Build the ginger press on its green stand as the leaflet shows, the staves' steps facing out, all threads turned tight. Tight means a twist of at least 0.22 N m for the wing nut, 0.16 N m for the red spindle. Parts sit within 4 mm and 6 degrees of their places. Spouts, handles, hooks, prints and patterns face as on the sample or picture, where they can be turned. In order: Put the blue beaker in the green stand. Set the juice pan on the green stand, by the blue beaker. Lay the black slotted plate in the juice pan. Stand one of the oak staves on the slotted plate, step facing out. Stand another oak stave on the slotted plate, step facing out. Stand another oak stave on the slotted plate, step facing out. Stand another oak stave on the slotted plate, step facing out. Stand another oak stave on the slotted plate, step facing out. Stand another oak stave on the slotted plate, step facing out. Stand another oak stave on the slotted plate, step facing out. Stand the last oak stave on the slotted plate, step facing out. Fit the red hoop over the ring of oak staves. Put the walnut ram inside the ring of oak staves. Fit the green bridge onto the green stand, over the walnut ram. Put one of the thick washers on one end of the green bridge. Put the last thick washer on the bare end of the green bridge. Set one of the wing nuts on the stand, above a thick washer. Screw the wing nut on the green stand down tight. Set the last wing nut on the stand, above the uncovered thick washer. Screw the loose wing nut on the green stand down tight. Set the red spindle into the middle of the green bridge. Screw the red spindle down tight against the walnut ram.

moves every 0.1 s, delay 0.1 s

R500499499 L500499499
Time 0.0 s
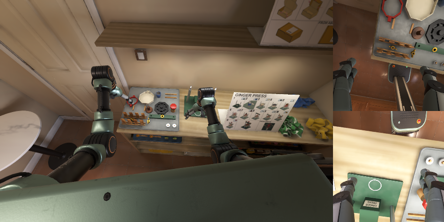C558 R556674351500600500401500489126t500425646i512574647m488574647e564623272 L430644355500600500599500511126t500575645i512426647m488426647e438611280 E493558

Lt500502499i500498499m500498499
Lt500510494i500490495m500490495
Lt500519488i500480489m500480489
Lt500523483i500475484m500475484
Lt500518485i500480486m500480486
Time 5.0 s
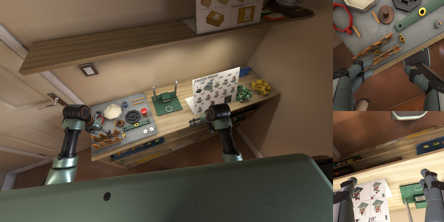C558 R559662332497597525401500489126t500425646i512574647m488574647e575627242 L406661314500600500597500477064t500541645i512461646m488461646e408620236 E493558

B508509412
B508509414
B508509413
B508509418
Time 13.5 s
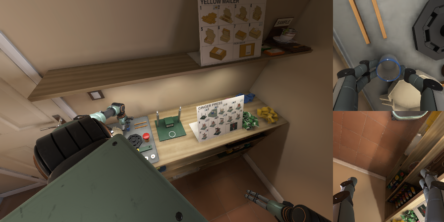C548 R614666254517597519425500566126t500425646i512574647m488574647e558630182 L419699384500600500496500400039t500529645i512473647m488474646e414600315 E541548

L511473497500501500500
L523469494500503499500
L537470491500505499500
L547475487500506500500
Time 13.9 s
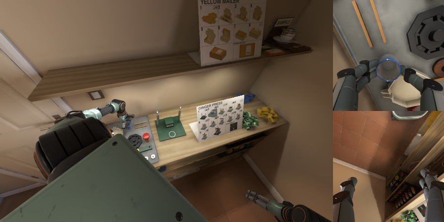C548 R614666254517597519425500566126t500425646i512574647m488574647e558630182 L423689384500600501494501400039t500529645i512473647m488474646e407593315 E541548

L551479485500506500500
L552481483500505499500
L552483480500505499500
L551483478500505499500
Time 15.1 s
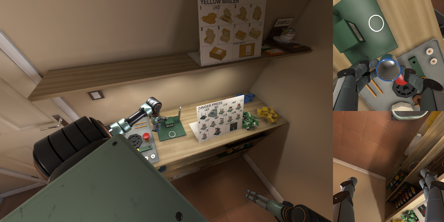C548 R614666254517597519425500566126t500425646i512574647m488574647e558630182 L488673367501600501473501404039t500529645i512473647m488474646e433618308 E541548

L551517509500505499500
L544525508501504500500
L532532505501503500500
L520535503501502500500
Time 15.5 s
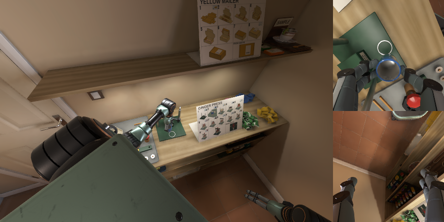C548 R614666254517597519425500566126t500425646i512574647m488574647e557630182 L508680370502600500466501406039t500529645i512473647m488474646e458624307 E541548

L508529501
L502520500
L498510499
hold
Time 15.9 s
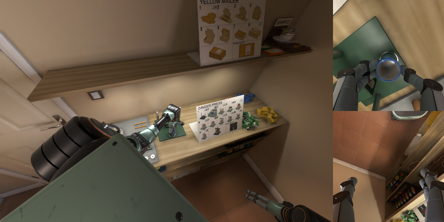C548 R614666254517597519425500566126t500425646i512574647m488574647e557630181 L514692371501600500465501406039t500529645i512473647m488474646e467623307 E541548

hold
hold
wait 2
L498499500
hold
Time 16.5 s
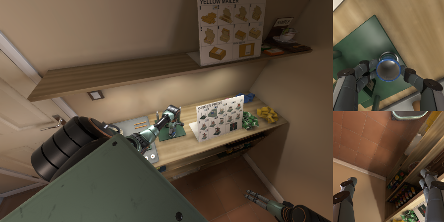C548 R614666254517597519425500566126t500425646i512574647m488574647e558630182 L514693371501600501465501406039t500529645i512473647m488474646e467624307 E541548

hold
hold
L500500499
L500502499
L499504499500500499500
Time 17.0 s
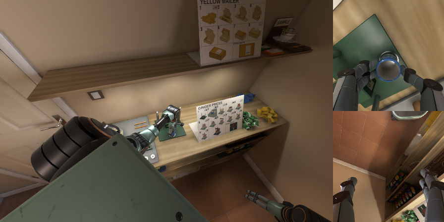C548 R614666254517597519425500566126t500425646i512574647m488574647e558630182 L514693372501600501465501406039t500529645i512473647m488474646e467624307 E541548

L499505499
L499505499
L500504499
L500503499
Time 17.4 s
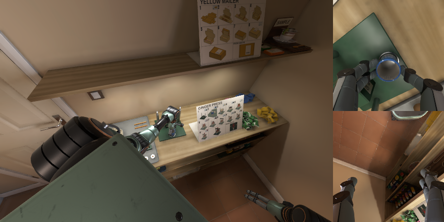C548 R614666254517597519425500566126t500425646i512574647m488574647e558630182 L514696372502600501465501406039t500529645i512473647m488474646e467624307 E541548

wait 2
Lt500488497i500510497m500509498
Lt500496499i500504499m500503499
Lt500501500i500499500m500499500
Lt500502500i500498500m500498500
Lt500503500i500497500m500497500
Lt500504500i500496500m500496500
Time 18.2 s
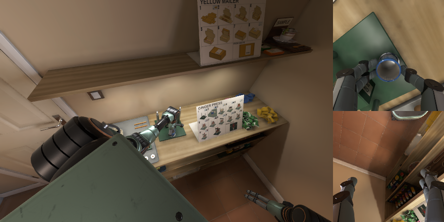C548 R614666254517597519425500566126t500425646i512574647m488574647e558630182 L514697372502600501465501406044t500532645i512471647m488472646e467623307 E541548

Lt500506500i500494500m500493500
L499499499t500503500
Li500497500m500496500
hold
L499498499
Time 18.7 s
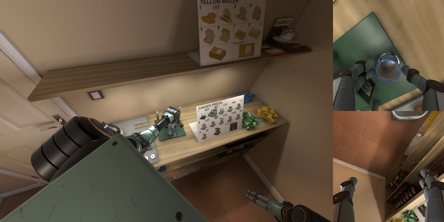C548 R614666254517597519425500566126t500425646i512574647m488574647e558630182 L514697371502600501465501406053t500536645i512465647m488466646e467624307 E541548

L499492499
L499484499
L498476499500501500500
L496471498
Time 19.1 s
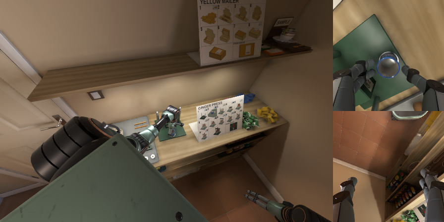C548 R614666254517597519425500566126t500425646i512574647m488574647e558630182 L514693371502600501465502406054t500536645i512465647m488465646e466624307 E541548

L489468495499504500500
L480467492499507500500
L466470489500511500500
L455477486500514500500t500504500i500496500m500496500
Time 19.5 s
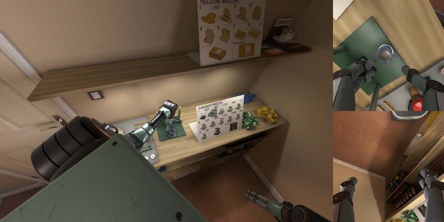C548 R614666254517597519425500566126t500425646i512574647m488574647e557630182 L508680369502600500458501409054t500536645i512465647m488465646e459624307 E541548

L449486486500517500500t500513500i500487500m500487500
L447492489500518500500t500521500i500479500m500479500
L447498494499519501500t500526500i500474500m500474500
L449501499499519501500t500527500i500473500m500472500
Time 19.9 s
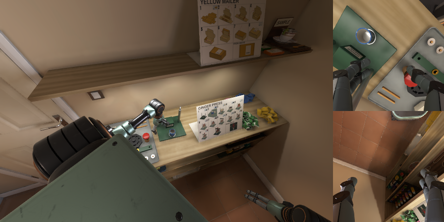C548 R614666254517597519425500566126t500425646i512574647m488574647e558630182 L487675365502600500437502422083t500551645i512451647m488451647e435619306 E541548

L449505503500520500500t500526496i500476496m500476496
L451507506500519500500t500518496i500481495m500481495
L450509508500519500500
L451509510500519500500m500494498
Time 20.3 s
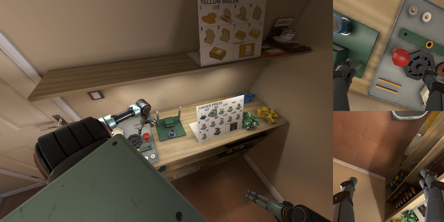C548 R614666254517597519425500566126t500425646i512574647m488574647e558630182 L467677366502600499418501442126t500579643i512423644m488423644e414605309 E541548

L452511511500520500500t500502499
L453511512500520501500
L454511510500519501500
L455510508501519500500
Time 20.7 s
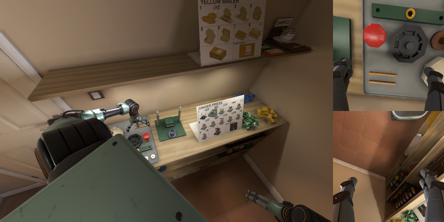C548 R614666254517597519425500566126t500425646i512574647m488574647e558630182 L447682372501600499405500467126t500582641i512419643m488419643e405592313 E541548

L455509505501519500500
L455508504501520501500
L456507501500520501500
L459506497500519500500
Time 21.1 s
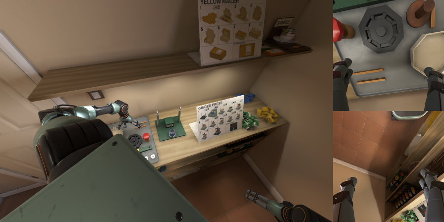C548 R614666254517597519425500566126t500425646i512574647m488574647e558630182 L428686374500600499400500494126t500582641i512419643m488419643e401584314 E541548

L459504494501520500500
L460503490501520500500
L461503487500519501500
L463504486500519501500
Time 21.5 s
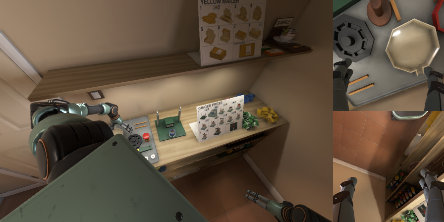C548 R614666254517597519425500566126t500425646i512574647m488574647e558630182 L411688372500600499402501522126t500582641i512419643m488419643e398577314 E541548

L466506487501517500500
L471508488501515500500
L481511491500510500500
L491512495500505500500
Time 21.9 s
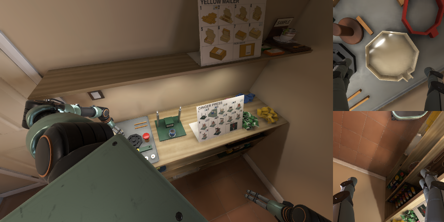C548 R614666254517597519425500566126t500425646i512574647m488574647e558630182 L398692367500600500410500544126t500582641i512419643m488419643e396575313 E541548

L498508498
hold
hold
hold
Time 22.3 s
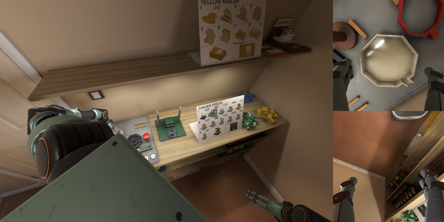C548 R614666254517597519425500566126t500425646i512574647m488574647e558630182 L397695367500600500411500546126t500582641i512419643m488419643e397580310 E541548

hold
hold
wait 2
L500504499
L500509499
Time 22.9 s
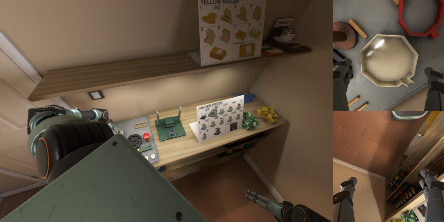C548 R614666254517597519425500566126t500425646i512574647m488574647e558630182 L397695367500600500411500546126t500582641i512419643m488419643e397580310 E541548

L500513498
L500513498t500494504i500504503m500505503
L500513499t500493504i500505503m500506503
L500510499i500506503m500506503
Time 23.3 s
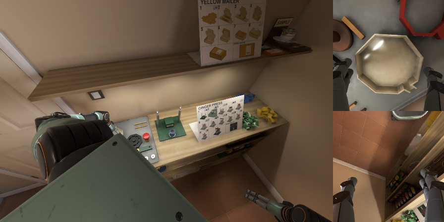C548 R614666254517597519425500566126t500425646i512574647m488574647e558630182 L397701367500600500411500546126t500580643i512420644m488421644e399588308 E541548

L500505499t500496502i500508502m500506502
hold
Lt500502499i500500501m500499500
Lt500493502i500504502m500504502
Lt500483505i500512504m500511504
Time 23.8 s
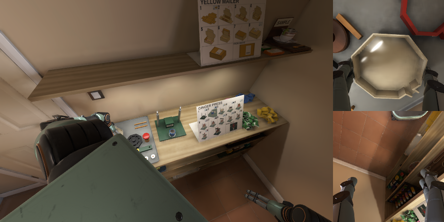C548 R614666254517597519425500566126t500425646i512574647m488574647e558630182 L397703367500600500411500546126t500577644i512425646m488425646e401592307 E541548

Lt500477506i500518505m500518505
Li500518505m500518505
Lt500475506i500522505m500522505
Lm500521505
hold
L501498499i500520505m500519505
L501491499
L501483499500499500500
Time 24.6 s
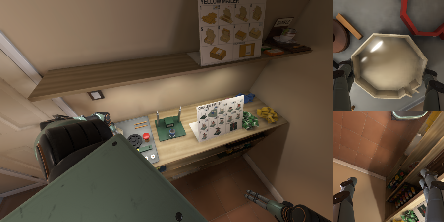C548 R614666254517597519425500566126t500425646i512574647m488574647e558630182 L397703367500600500411500546126t500574645i512428647m488428647e401592307 E541548

L505478501500494500500
L510476501500488500500
L515479502500484500500
L516483502500481500500
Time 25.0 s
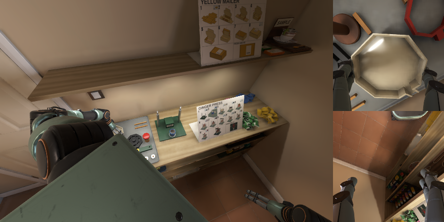C548 R615666254517597519425500566126t500425646i512574647m488574647e559630182 L400695368500600500407500536126t500574645i512428647m488428647e397582310 E541548

L516489502500480500500
L516490503500480500500
L517491503500480500500
L516492503500481499500
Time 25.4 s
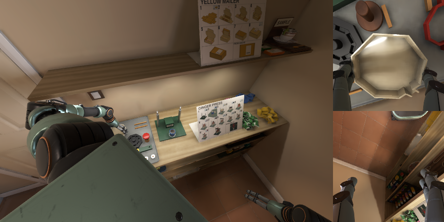C548 R614666254517597519425500566126t500425646i512574647m488574647e558630182 L406691369500600500400500509126t500574645i512428647m488428647e397576313 E541548

L517492503500481499500
L516493503500481500500
L516494503500480500500
L516495502500480500500
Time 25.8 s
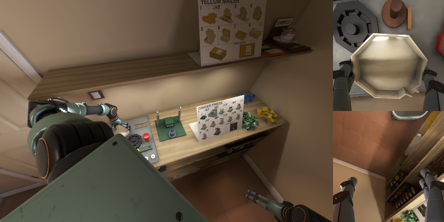C548 R614666254517597519425500566126t500425646i512574647m488574647e558630182 L413688371500600500402500480126t500574645i512428647m488428647e397575315 E541548

L516495502500481500500
L517494503500481500500
L517495502500481500500
L518495501501480500500
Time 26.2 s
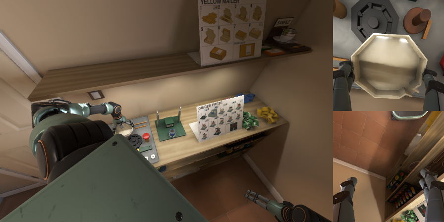C548 R614666254517597519425500566126t500425646i512574647m488574647e558630182 L420687373500600499411500454126t500574645i512428647m488428647e398578315 E541548

L519494501501480500500
L519493500500481500500
L520494500500481500500
L521494499500480500500
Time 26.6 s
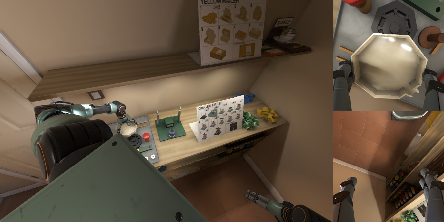C548 R614666254517597519425500566126t500425646i512574647m488574647e558630182 L427685373500600500428500431126t500574645i512428647m488428647e399580315 E541548

L522493498500481500500
L523493497500481500500
L525493496501480500500
L526493496501480500500
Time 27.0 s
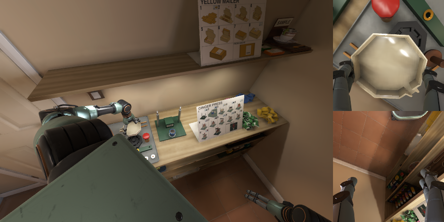C548 R614666254517597519425500566126t500425646i512574647m488574647e558630182 L437684373500600500450500414126t500574645i512428647m488428647e401584314 E541548

L527492494500481500500
L529492493500481499500
L531491491500480499500
L533491490500480500500
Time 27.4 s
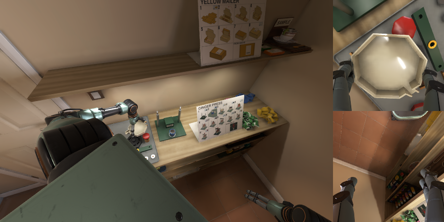C548 R614666254517597519425500566126t500425646i512574647m488574647e558630182 L448681371500600500475500403126t500574645i512428647m488428647e404590313 E541548

L536490488500480500500
L539489486500480500500
L540489485500481500500
L541489485500481500500
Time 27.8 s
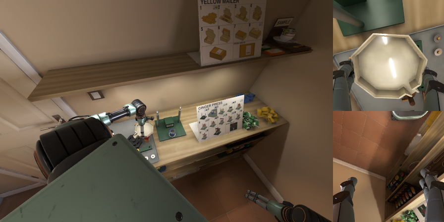C548 R614666254517597519425500566126t500425646i512574647m488574647e558630182 L463678367500600500504500400126t500574645i512428647m488428647e409599311 E541548

L541490486500481500500
L541491487500480500500t500473507i500519505
L540492489500480500500
L540493491500480500500
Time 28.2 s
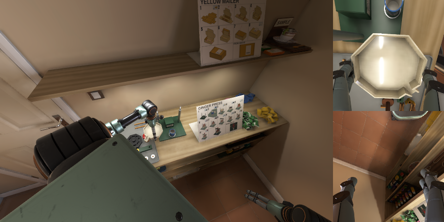C548 R614666254517597519425500566126t500425646i512574647m488574647e558630182 L480675362500600500532500405126t500574645i512428647m488428647e421612306 E541548

L539494493500481500500
L538494495500481500500
L536495498500481500500
L536496501500480500500
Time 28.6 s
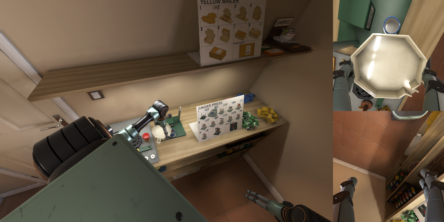C548 R614666254517597519425500566126t500425646i512574647m488574647e558630182 L496673360500600500557500418126t500574646i512428646m488428647e439622303 E541548

L533500507500480500500
L531502516501481500500
L523507531501483500500
L515511544500485500500
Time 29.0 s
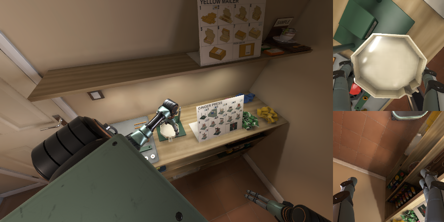C548 R614666254517597519425500566126t500425646i512574647m488574647e558630182 L509674365499600500577500436126t500574646i512428646m488428647e456625304 E541548

L503514550500489499500
L495515551501493499500
L490514546501496500500
L489511540501498500500
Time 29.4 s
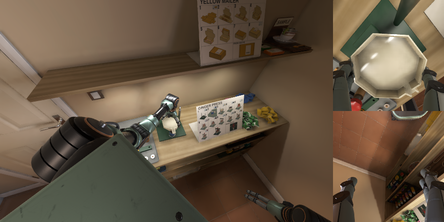C548 R614666254517597519425500566126t500425646i512574647m488574647e557630181 L510681385500600499586500448126t500574646i512428646m488428647e467618316 E541548

L491507529
L493503518
L496500508
hold
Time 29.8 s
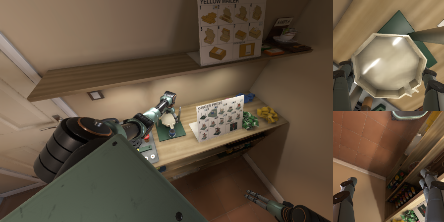C548 R614666254517597519425500566126t500425646i512574647m488574647e557630181 L507684396500600499586500449126t500574646i512428646m488428647e472610326 E541548

hold
hold
hold
hold
L500500499
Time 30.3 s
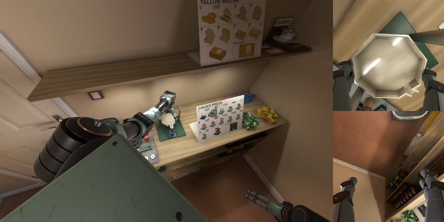C548 R614666254517597519425500566126t500425646i512574647m488574647e558630181 L507684397500600500586500449126t500574646i512428646m488428647e472609326 E541548

L499502499
L499503498499499499500
L499504498
L499504499
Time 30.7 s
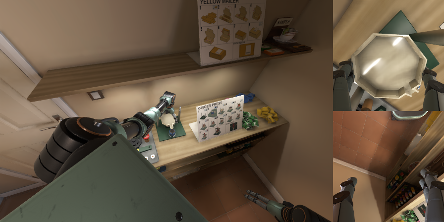C548 R614666254517597519425500566126t500425646i512574647m488574647e558630181 L507686396500600499587499450126t500574646i512428646m488428647e473609327 E541548

L500503499
L500503499
L500503498
hold
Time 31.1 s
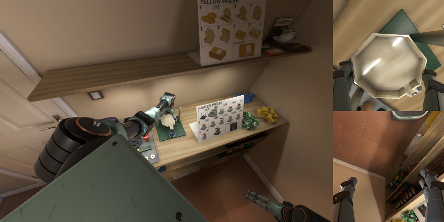C548 R614666254517597519425500566126t500425646i512574647m488574647e558630181 L507688397500600499587499450126t500574646i512428646m488428646e474608327 E541548

hold
hold
L500498499500500500500
hold
hold
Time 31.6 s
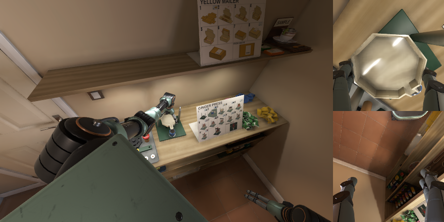C548 R614666254517597519425500566126t500425646i512574647m488574647e558630182 L507688397500600499587500450126t500574646i512428646m488428646e474608328 E541548

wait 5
Lt500475506i500519505m500518505
Lt500488504i500509503m500509503
Lt500501500i500500501m500500501
Lt500502499i500499500m500499500
Lt500503499i500498500m500498500
Lt500503499i500498499m500498499
Lt500503498i500497498m500497498
hold
L499499498t500501499i500498499
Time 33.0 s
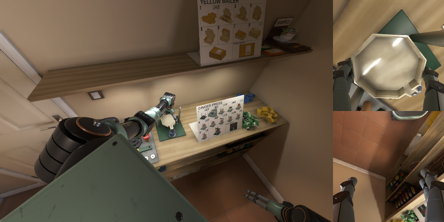C548 R614666254517597519425500566126t500425646i512574647m488574647e558630181 L507688397500600499587499450126t500579644i512423645m488423645e474608328 E541548

hold
hold
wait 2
L500495499
L500490499
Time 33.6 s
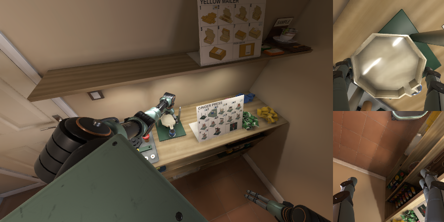C548 R614666254517597519425500566126t500425646i512574647m488574647e558630181 L507688397500600499587499450126t500580643i512421644m488422644e474608327 E541548

L500485497
L500481495
L502477491500501500500
L504473487
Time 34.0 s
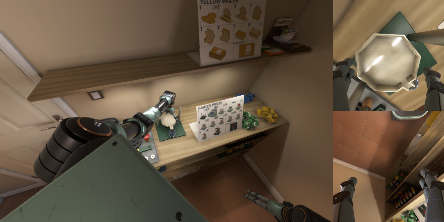C548 R614666254517597519425500566126t500425646i512574647m488574647e557630181 L507683396500600499587499450126t500580643i512421644m488422644e471610326 E541548

L507470479500502500500
L511468472500503500500t500498501i500502501
L514473465499505500500t500488503i500510503m500508503
L515482462499507500500t500486503i500513503m500511503
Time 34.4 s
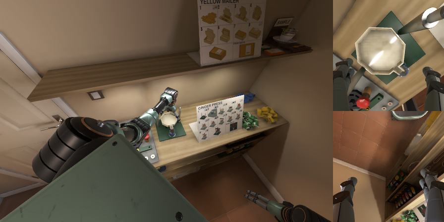C548 R614666254517597519425500566126t500425646i512574647m488574647e558630181 L510671388500600500585500447126t500579643i512421644m488422644e467615321 E541548

L509491461499510500500t500489501
L499497463500511500500t500496500i500513500m500511501
L484502467500512500500t500493500i500511500m500512500
L471504471500513500500t500493500i500511500m500512500
